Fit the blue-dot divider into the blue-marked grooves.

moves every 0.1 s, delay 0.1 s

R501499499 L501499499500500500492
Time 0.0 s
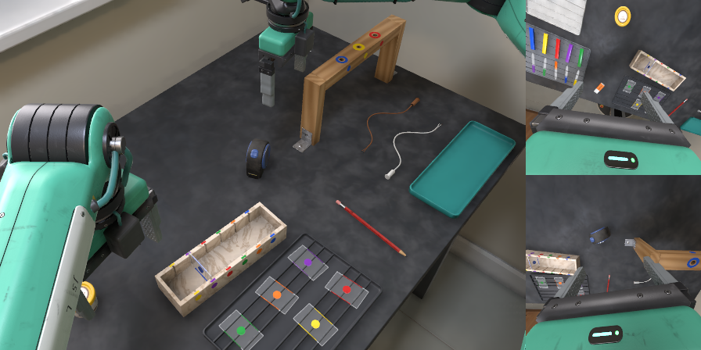C549 R510645427500600500552500586110e602600442 L457629320500600500552500586110e461588227

L503502503500501500500
L505507509500502500483
L509515518500504500500
L512520526500505500478
L515525531500506500500
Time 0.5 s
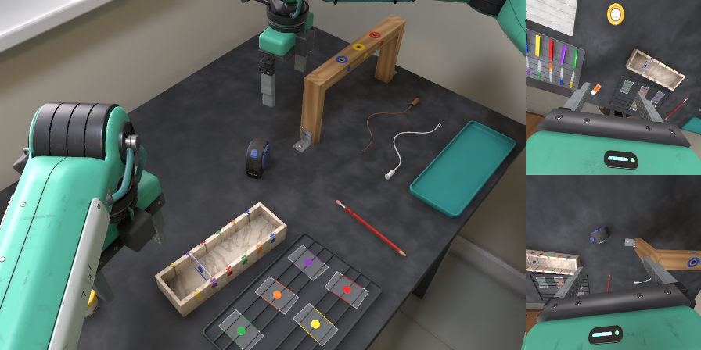C549 R510645427500600500552500586110e602600442 L460634326500600500555500583074e460589232

L517528535500507500478
L517531536500508500500
L517532536501508500482
L515535534501508500500e503514537
L514537530500508500500e504516533
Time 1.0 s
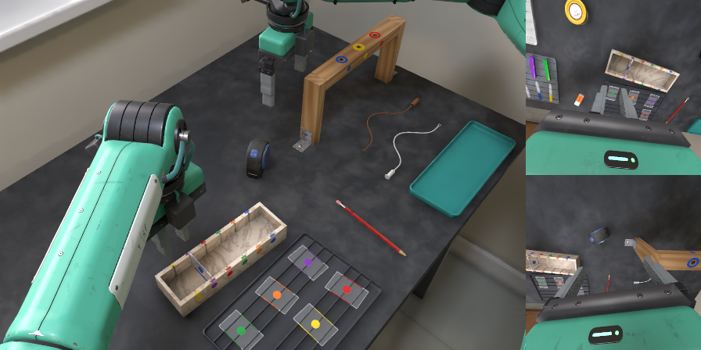C549 R510645427500600500552500586110e602600442 L469652347500600500567500574024e460598254

L512537523500507501500
L508536515501506500500
L504529508501505500500
L502522503501503500500
L502515500501502500500
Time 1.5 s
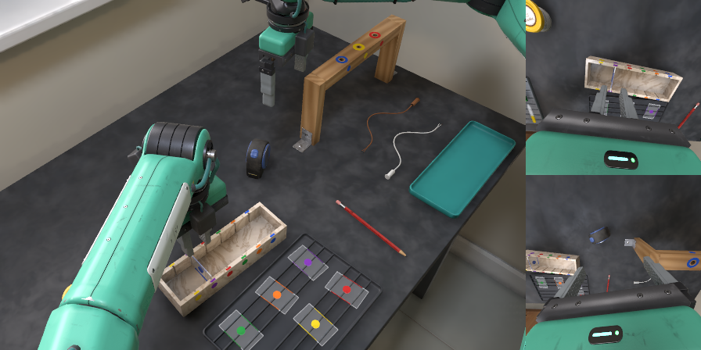C549 R510645427500600500552500586110e602600442 L472670355500600500574500567024e461607263

L501508499
L500503499
hold
hold
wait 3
L501498497
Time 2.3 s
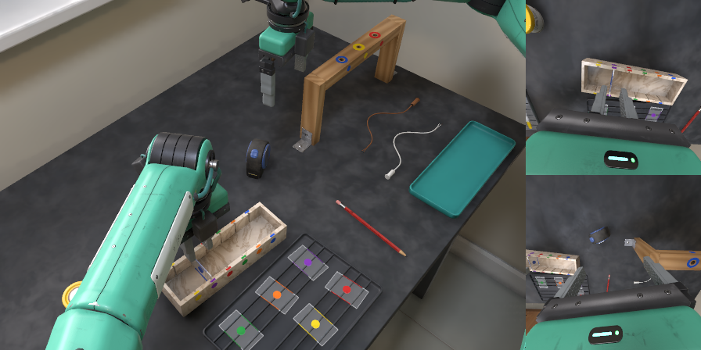C549 R510645427500600500552500586110e602600442 L473672355500600500575500566024e461608263

hold
hold
hold
L499505498
L499511497
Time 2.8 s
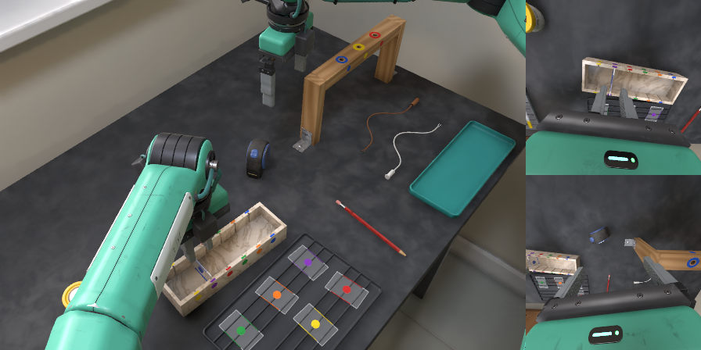C549 R510645427500600500552500586110e602600442 L473672355500600500575500566024e461608262

L499515497500500501500
L499517498
L500517498
L500516498
L501513499
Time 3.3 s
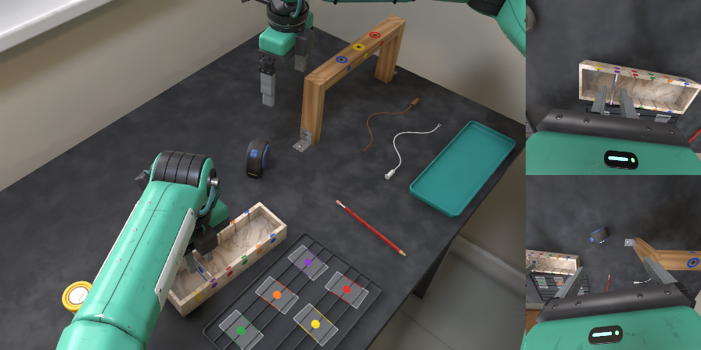C549 R510645427500600500552500586110e602600442 L472681354499600500575500566024e461612262

L501509499501500500488
L500505499
L500502499500500500500
hold
hold
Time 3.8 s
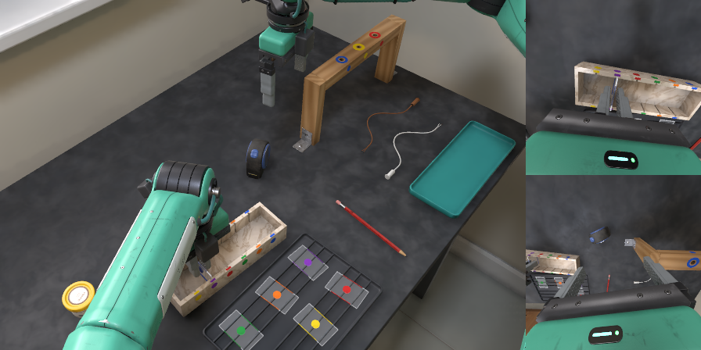C549 R510645427500600500552500586110e602600442 L472685354500600500575500566012e461615263

L500499498500500500488
hold
hold
hold
L500496499
L500493499
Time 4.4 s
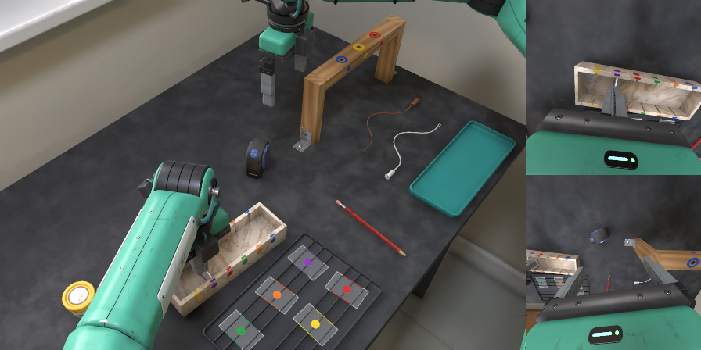C549 R510645427500600500552500586110e602600442 L472685354500600500575500566001e461615263

L500489499
L501486498
L500483498
L500482499
L501483500
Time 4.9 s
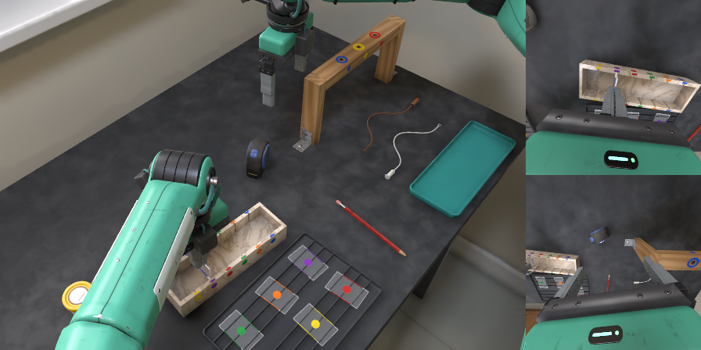C549 R510645427500600500552500586110e602600442 L472678354500600500575500566001e461612262

L503485501
L508489505
L513493510
L519496516
L525498521
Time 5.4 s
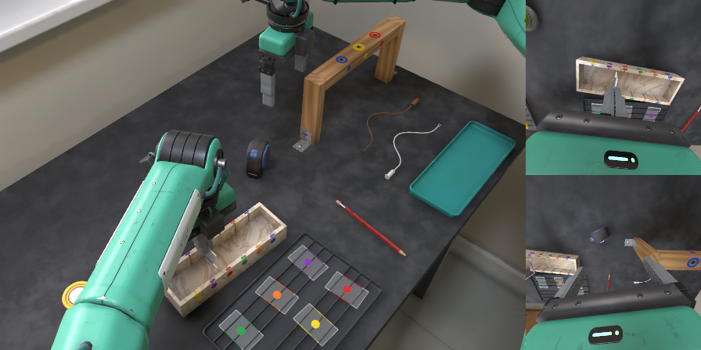C549 R510645427500600500552500586110e602600442 L476673358500600500575500566001e462609265

L530499525
L532501527
L531502526
L528503523
L522504518
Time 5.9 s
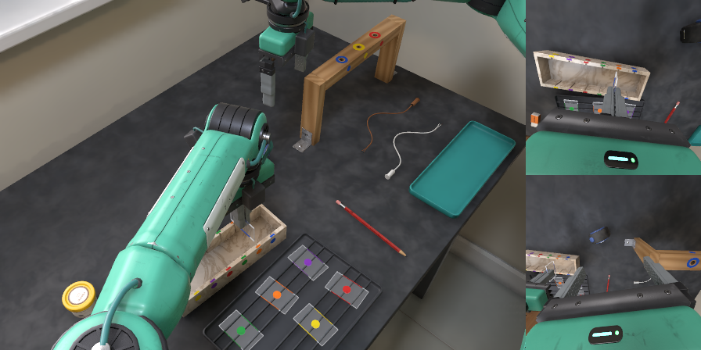C549 R510645427500600500552500586110e601600442 L493674373500600500575500566001e469610283

L515505512e509501517
L509504506
L504502503
L502502500
L501501499
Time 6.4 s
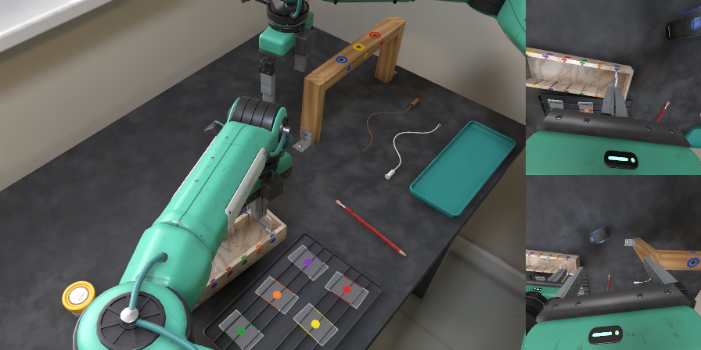C549 R510645427500600500552500586110e601600442 L497676377500600500575500566001e472610288

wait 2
L500499499
L500501499
L500502499
L501503499
L501502499
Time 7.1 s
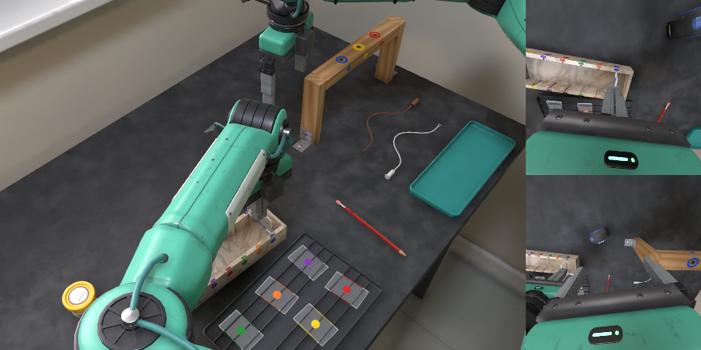C549 R510645427500600500552500586110e602600442 L498677377500600500575500566001e472611288

L500502498
L500502498
L500504499
L500504499
L501505499
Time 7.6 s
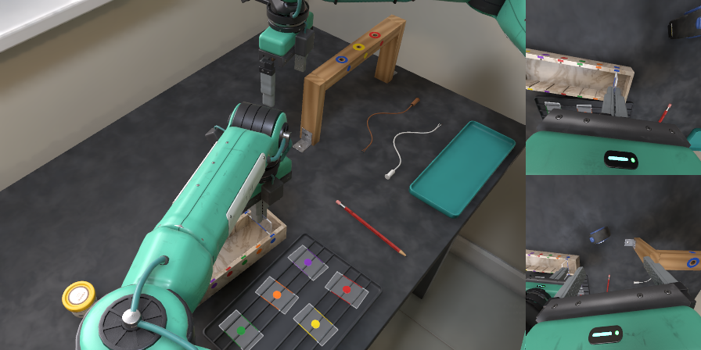C549 R510645427500600500552500586110e601600442 L498679377500600500575500566001e472612288

L501505499
L500505499
L500504499
L501504498
L501505498
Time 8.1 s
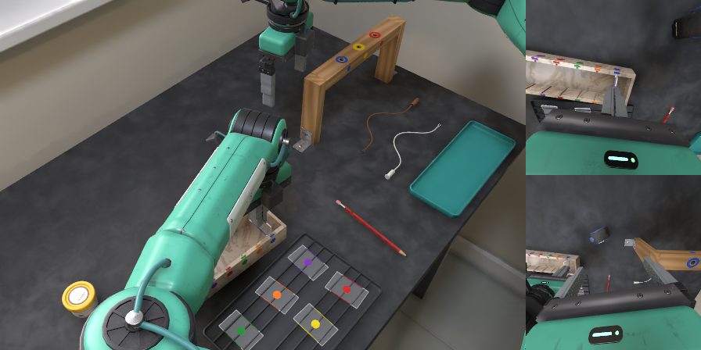C549 R510645427500600500552500586110e601600442 L497682377500600500575500566001e472613288

L500505499
L500505499
L501505499
L500504498
L500503499
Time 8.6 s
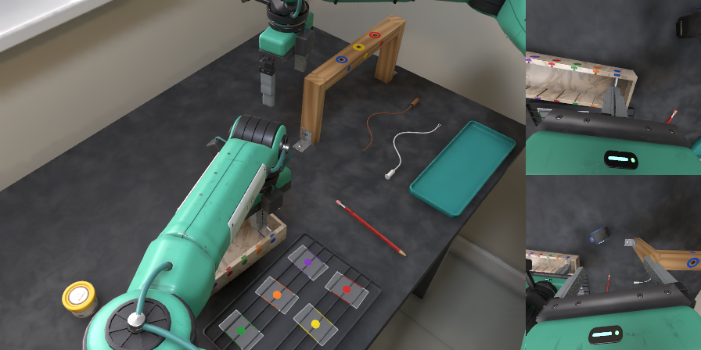C549 R510645427500600500552500586110e601600442 L498685377500600500575500566001e472615288

hold
L500499499
hold
hold
hold
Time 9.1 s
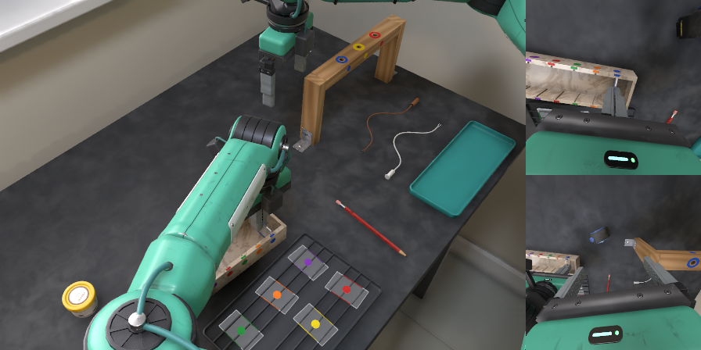C549 R510645427500600500552500586110e601600442 L497685377500600500575500566001e472615288

hold
hold
L500499498500500500521
hold
hold
L501499499
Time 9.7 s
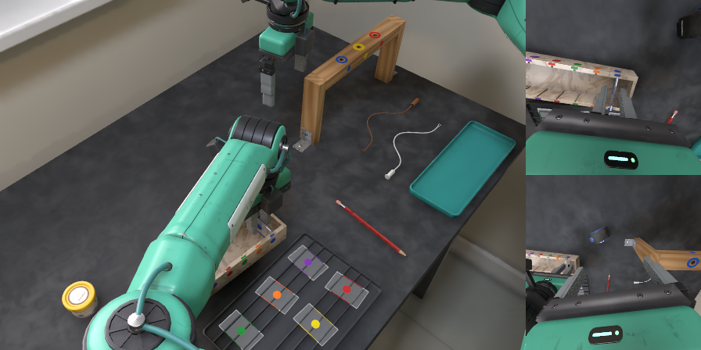C549 R510645427500600500552500586110e601600442 L497685377500600500575500566022e472615288

L501497499
L501491499
L500482499
L500471499
L500462499501500500518
L500455499
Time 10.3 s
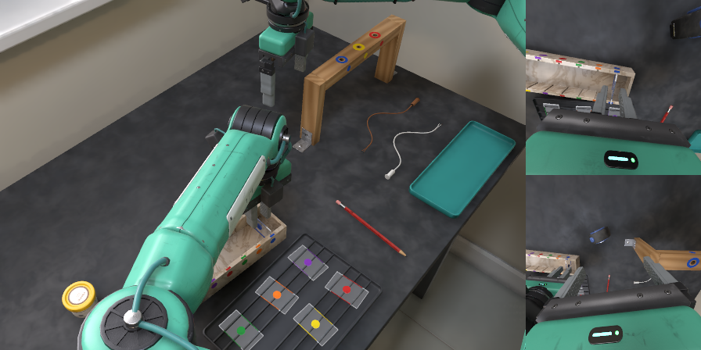C549 R510645427500600500552500586110e601600442 L497676377500600500575500566022e472609287

L501455499500500500537
L501463499
L501475499
L500488499
hold
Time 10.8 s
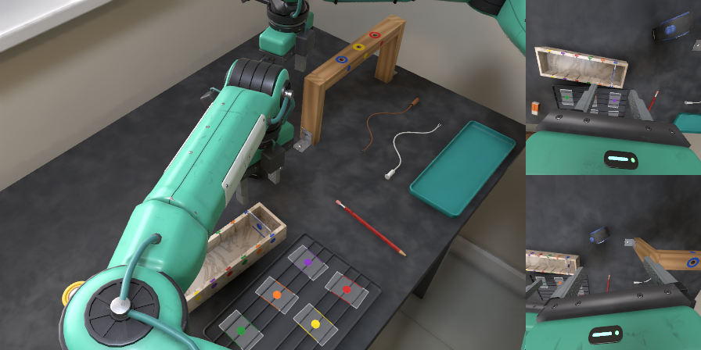C549 R510645427500600500552500586110e601600442 L498658377499600501575500566060e472601287

hold
hold
hold
hold
hold
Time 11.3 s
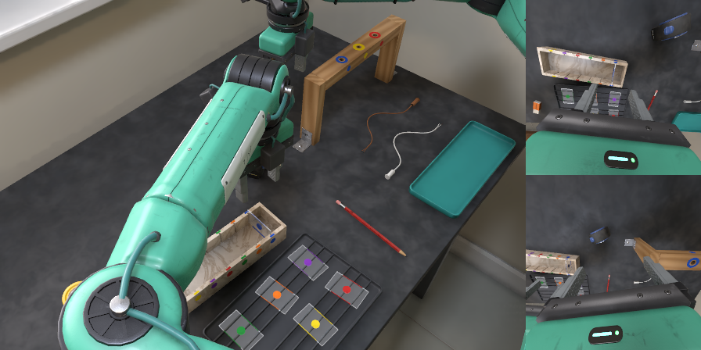C549 R510645427500600500552500586110e601600442 L498658377500600500575500566060e472601287

hold
hold
hold
hold
hold
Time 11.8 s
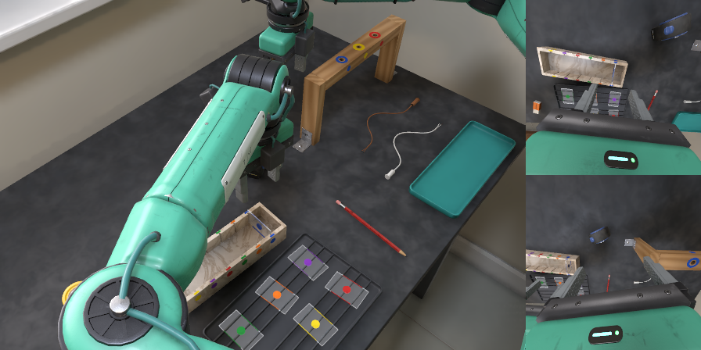C549 R510645427500600500552500586110e601600442 L498658377500600500575500566060e472601287

done
